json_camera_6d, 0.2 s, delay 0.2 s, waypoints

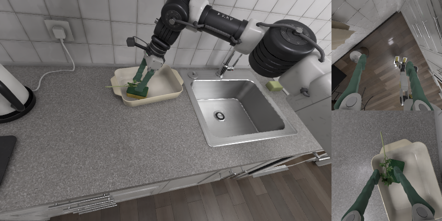R -116 -117 648, -50 58 64, -24 -81 54, 44. L -295 466 0, -18 58 79, 53 -62 58, 124. Camera 1484, 18 -58 -79
{"right": {"position": [-0.116, -0.117, 0.648], "rotation": [-0.831, -0.115, -0.544, -0.243, -0.805, 0.541], "gripper": 0.044}, "left": {"position": [-0.295, 0.466, 0.000], "rotation": [-0.828, -0.525, 0.197, 0.530, -0.618, 0.580], "gripper": 0.124}}

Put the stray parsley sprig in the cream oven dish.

{"right": {"position": [-0.052, -0.166, 0.709], "rotation": [-0.842, -0.154, -0.517, -0.193, -0.809, 0.555], "gripper": 0.043}, "left": {"position": [-0.294, 0.466, 0.000], "rotation": [-0.828, -0.525, 0.197, 0.530, -0.618, 0.580], "gripper": 0.124}}
